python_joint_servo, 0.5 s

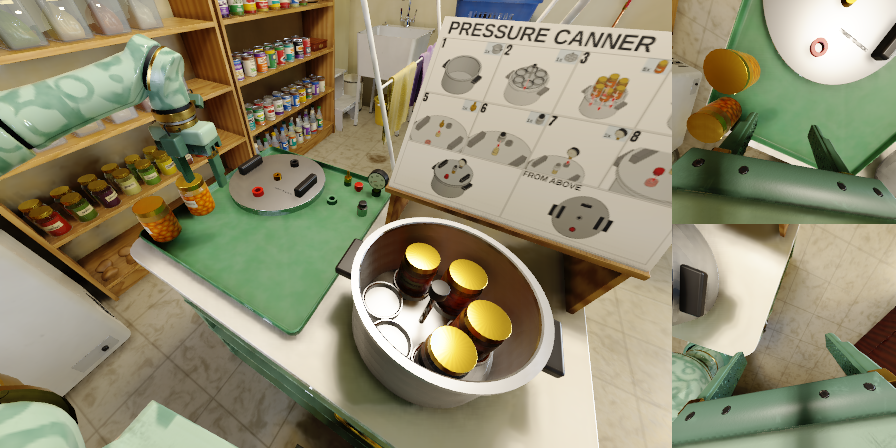R joints 132 85 -101 129 -121 127 -25, 366 -369 200, 1 1 -100, 42 -91 -1, 110. L joints 104 70 -84 89 -130 120 -15, 509 456 151, -1 -1 -100, 13 -99 1, 70. Torso joints 239. Base. Head 21 46. Camera 185 28 475, 65 24 -72, 35 -94 0
right.servo_j([2.303, 1.484, -1.769, 2.254, -2.120, 2.222, -0.435])
right.gripper.move(0.110)
left.servo_j([1.808, 1.218, -1.467, 1.549, -2.265, 2.098, -0.255])
left.gripper.move(0.070)
torso.move(0.239)
base.move(0.000, 0.000, 0.000)
head.move(0.358, 0.799)

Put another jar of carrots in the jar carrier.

right.servo_j([2.303, 1.484, -1.769, 2.254, -2.120, 2.224, -0.435])
left.servo_j([1.821, 1.136, -1.513, 1.092, -2.278, 2.043, -0.602])
